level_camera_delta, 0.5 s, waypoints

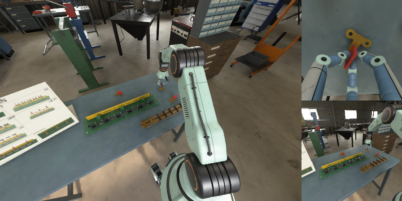R 93 607 655, -1 100 1, -99 -1 12, 2, tips 0 -11 146, 6 5 145, -5 5 146. Base. Head -28 52. Camera 642, 0 79 62, 100 0 0

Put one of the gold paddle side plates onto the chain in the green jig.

R500455499500500500498t500515493i487491491m514490490
